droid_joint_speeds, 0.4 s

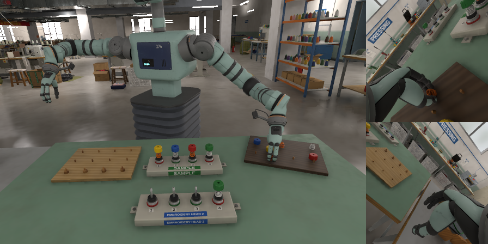R joints 26 90 -25 122 91 -62 42, 429 -330 203, 0 -1 -100, 94 34 0, 50, tips 12 8 105, 20 71 106, 5 70 106. L joints -21 44 31 97 78 -69 5, 293 592 26, 0 0 -100, -98 -18 0, 13, tips 12 -24 105, 21 -49 106, 5 -50 106. Torso joints 319. Base. Camera 1058 604 457, -84 -40 -37, -41 91 -3

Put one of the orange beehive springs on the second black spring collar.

[0.00, 0.00, 0.00, 0.00, 0.00, 0.00, 0.00, 0.37, 0.000, 0.000, 0.000, 0.000, 0.000, 0.000, 0.000, 0.000, 0.000, -0.01, 0.01, 0.01, 0.02, 0.01, -0.01, 0.02, 1.00, 0.002, -0.030, -0.005, -0.002, 0.015, -0.003, 0.000, -0.003, -0.004, 0.000, 0.000, 0.000, 0.000]
